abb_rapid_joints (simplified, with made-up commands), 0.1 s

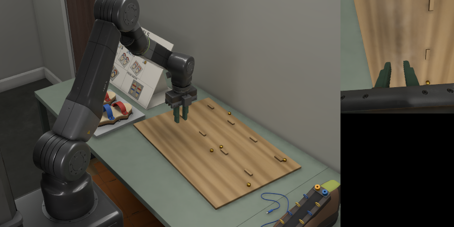R joints -20 48 81 1 51 -66, 586 127 115, 0 1 -100, 100 -7 0, 25. Torso joints 496. Base. Camera -298 -968 1071, 50 66 -55, 79 -61 -1
MoveAbsJ [-20.2,47.7,80.6,1.0,51.5,-66.2], v10, fine, tool0;
g_MoveTo 24.9;
Set_torso [495.9];
Set_base [0.0,0.0,0.0];

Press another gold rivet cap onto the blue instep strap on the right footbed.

MoveAbsJ [-13.8,49.7,78.3,0.0,52.0,-71.2], v400, fine, tool0;
Set_base [-0.1,0.2,0.0];
